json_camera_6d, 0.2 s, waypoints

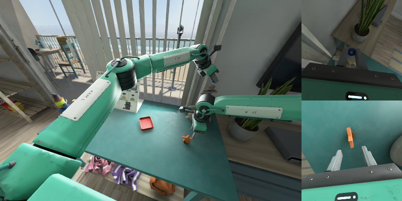R 241 180 565, 0 79 62, 25 -60 76, 52. L 372 -124 586, 71 52 47, 9 61 -79, 20. Base. Head 17 36. Camera 600, -1 -79 -61
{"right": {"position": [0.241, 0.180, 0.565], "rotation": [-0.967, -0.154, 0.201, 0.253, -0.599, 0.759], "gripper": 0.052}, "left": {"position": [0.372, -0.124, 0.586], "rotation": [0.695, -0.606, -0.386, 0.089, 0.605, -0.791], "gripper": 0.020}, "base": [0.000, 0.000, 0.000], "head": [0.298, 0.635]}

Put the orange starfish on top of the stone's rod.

{"right": {"position": [0.241, 0.180, 0.565], "rotation": [-0.967, -0.153, 0.201, 0.253, -0.599, 0.759], "gripper": 0.052}, "left": {"position": [0.372, -0.123, 0.589], "rotation": [0.694, -0.607, -0.387, 0.091, 0.606, -0.790], "gripper": 0.000}, "base": [0.000, 0.000, 0.000], "head": [0.298, 0.635]}
